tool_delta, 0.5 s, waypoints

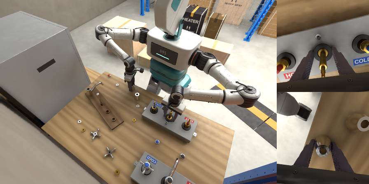R -75 852 740, 0 100 0, -34 0 -94, 47. L 182 813 445, 0 100 0, -80 0 61, 54. Base. Camera 870, -2 78 63, 100 3 0

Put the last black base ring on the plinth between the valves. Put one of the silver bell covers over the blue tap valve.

R500500496500500500489 L500500496500500500522 B500500500
